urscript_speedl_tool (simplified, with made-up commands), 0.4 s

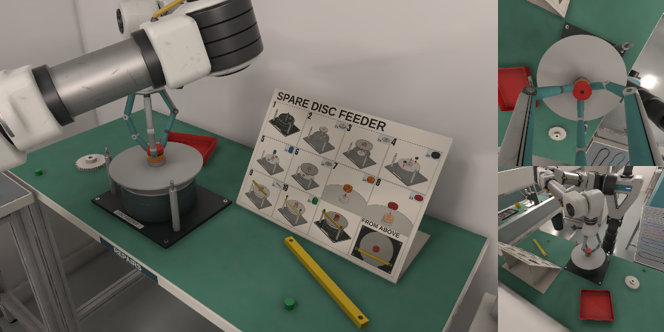R -221 472 875, 0 100 0, -74 0 -68, 30, tips 0 -21 198, 22 13 199, -15 8 197. Base. Camera 627, 0 51 86, 100 0 0

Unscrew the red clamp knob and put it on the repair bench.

speedl(in_tool([-0.001, 0.001, -0.002, 0.01, -0.01, -2.08]), a=5)
rq_move(233)
set_thumb([0.000, 0.000, 0.000])
set_index([-0.011, 0.017, 0.003])
set_middle([-0.016, -0.009, 0.009])
set_base([0.001, 0.001, 0.001])
